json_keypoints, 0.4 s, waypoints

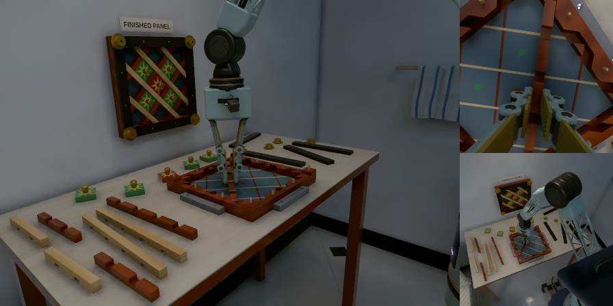R 659 242 39, -1 0 -100, 71 71 0, 15. Base. Camera 92 876 359, 64 -71 -29, -75 -66 -3
{"arm": {"points": [659.9, 241.8, 158.8, 647.0, 229.5, 38.9, 671.4, 254.0, 38.7]}, "base": [0.0, 0.0, 0.000]}

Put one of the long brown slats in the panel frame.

{"arm": {"points": [659.9, 241.7, 159.1, 643.4, 225.9, 39.2, 675.0, 257.7, 39.0]}, "base": [-0.1, 0.0, 0.000]}
